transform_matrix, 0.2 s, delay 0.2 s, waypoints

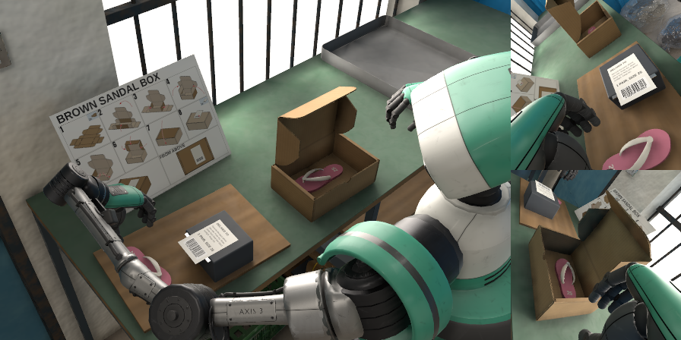R 389 -372 991, 17 20 -97, 61 74 26, 35, tips 15 22 124, 21 72 125, 4 72 126, -13 72 122, -27 75 109. L 550 336 978, -1 1 -100, -6 100 1, 57, tips 15 -11 124, 21 -83 125, 4 -83 125, -12 -83 121, -28 -85 109. Base. Camera -183 643 1867, 54 -48 -69, -66 -75 1
right matrix: -0.771 0.615 0.167 0.389 0.637 0.744 0.201 -0.372 0.000 0.261 -0.965 0.991; gripper: 0.035; thumb: 0.015 0.022 0.124; index: 0.021 0.072 0.125; middle: 0.004 0.072 0.126; ring: -0.013 0.072 0.122; little: -0.027 0.075 0.109
left matrix: -0.998 -0.063 -0.010 0.550 -0.064 0.998 0.014 0.336 0.009 0.014 -1.000 0.978; gripper: 0.057; thumb: 0.015 -0.011 0.124; index: 0.021 -0.083 0.125; middle: 0.004 -0.083 0.125; ring: -0.012 -0.083 0.121; little: -0.028 -0.085 0.109
base: 0.000 0.000 0.000

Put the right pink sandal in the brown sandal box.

right matrix: -0.772 0.616 0.156 0.389 0.636 0.747 0.196 -0.370 0.004 0.250 -0.968 0.991; thumb: 0.015 0.021 0.124; ring: -0.013 0.073 0.121
left matrix: -0.998 -0.064 -0.004 0.550 -0.064 0.998 0.014 0.338 0.003 0.014 -1.000 0.953; gripper: 0.064; thumb: 0.015 -0.006 0.124; index: 0.021 -0.087 0.125; middle: 0.004 -0.088 0.125; ring: -0.012 -0.088 0.122; little: -0.028 -0.089 0.109
